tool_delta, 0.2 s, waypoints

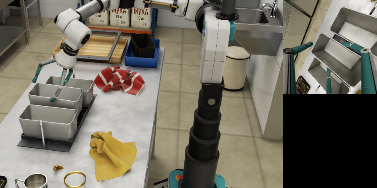R -348 787 1329, -45 89 7, 88 45 -13, 118, tips 0 -75 200, 55 26 201, -55 26 201. Base. Camera 926, 2 51 86, 100 -3 0

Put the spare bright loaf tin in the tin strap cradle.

R500501500500500500485t500499500i474495499m527494499 B500500500
